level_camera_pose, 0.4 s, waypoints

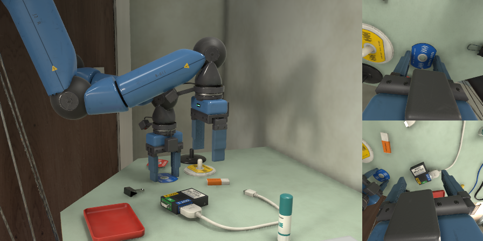R 64 266 914, 0 100 0, 39 0 -92, 94. L -45 393 1098, 0 100 0, -83 0 -56, 61. Camera 405, 0 21 98, 100 0 0
R516567479500600500539500408094 L489598525500600500417500444061

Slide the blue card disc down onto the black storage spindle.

R516566479 L489598525500600500417500444058
